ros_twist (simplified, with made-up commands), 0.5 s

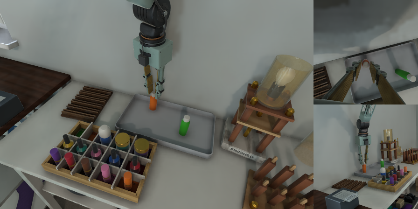R 958 185 110, 14 3 -99, 23 -97 0, 35. Base. Camera 556 -288 589, 50 55 -67, 79 -61 9

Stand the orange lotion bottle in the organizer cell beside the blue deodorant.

twist: {linear: {x: -0.001, y: 0.000, z: -0.003}, angular: {x: 0.00, y: 0.00, z: 0.00}}
gripper: {position: 0.014}
cmd_vel: {linear: {x: 0.000, y: 0.000}, angular: {z: 0.000}}
